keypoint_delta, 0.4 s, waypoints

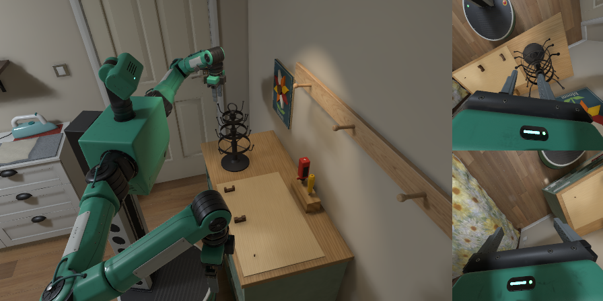R -62 721 445, 0 100 -1, 15 1 99, 110. L -84 731 1371, 0 100 1, 38 -1 92, 44. Base. Camera 1195, -4 62 79, 100 6 0

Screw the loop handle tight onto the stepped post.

done
